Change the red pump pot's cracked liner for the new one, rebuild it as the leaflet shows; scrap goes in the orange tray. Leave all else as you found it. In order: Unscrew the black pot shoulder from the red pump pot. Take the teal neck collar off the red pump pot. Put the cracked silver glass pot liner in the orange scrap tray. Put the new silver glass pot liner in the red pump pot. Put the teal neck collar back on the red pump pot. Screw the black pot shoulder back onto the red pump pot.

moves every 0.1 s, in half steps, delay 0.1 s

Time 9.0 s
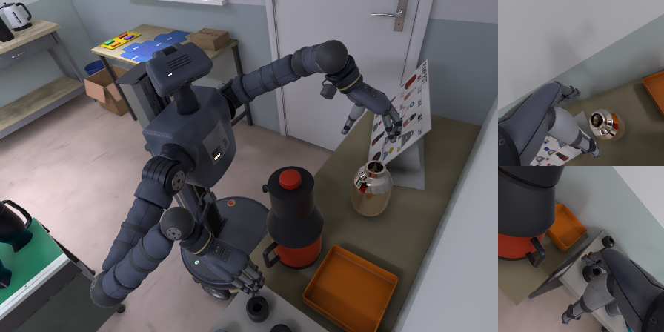C544 R464676337500600500591500459096t515488623i521606624m504606625r487607622l472604602e378674332 L556629401500600500409500541096t515512623i521394624m504394625r487393622l472396602e527616484

hold
R500498500 L500498500
R500490500e500490500 L500490500e500490500
R500480500e500480500 L500480500e500480500
R500472500e500472500 L499472502e502472501
R499464502e500466500 L499464502e500464500
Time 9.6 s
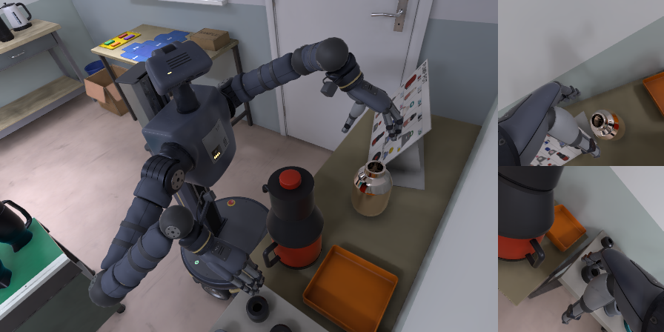C544 R464673337500600500591500459096t515488623i521606624m504606625r487607622l472604602e378670332 L556626401500600500409500541096t515512623i521394624m504394625r487393622l472396602e527612484

R500456500e501456498 L500456500e498458499
R500448500e502450496 L500448500e497454497
R500450500e501452498 L498450499e499454497
R499454502e500454500 L500454500e500454500
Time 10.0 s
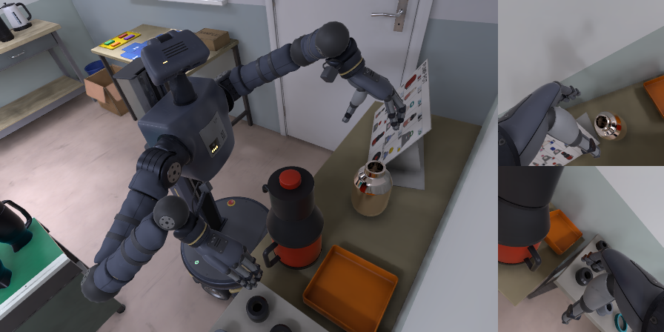C544 R464664337500600500591500459096t515488623i521606624m504606625r487607622l472604602e378663331 L556618401500600500409500541096t515512623i521394624m504394625r487393622l472396602e527605484

R499454502e500454500 L500456500e500456500
R500454500e500456500 L501456503e500456500
R500456500e500456500 L499456502e500456500
R500460500e499460502 L500458500e500458500
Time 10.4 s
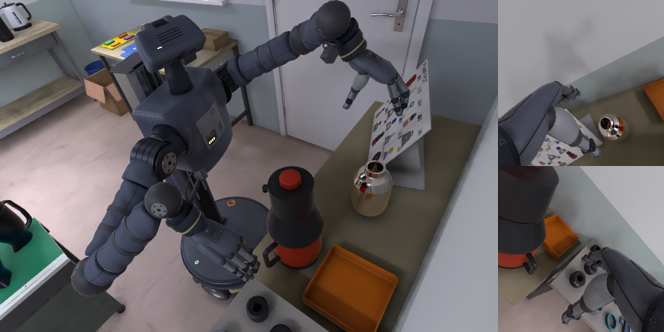C544 R464654337500600500591500459096t515488623i521606624m504606625r487607622l472604602e379653331 L556608401500600500409500541096t515512623i521394624m504394625r487393622l472396602e527595484

R500458500e500458500 L500458500e500458500
R500460500e500460500 L500460500e500460500
R500462500e500462500 L500462500e500460500
R499462502e500462500 L500462500e500462500
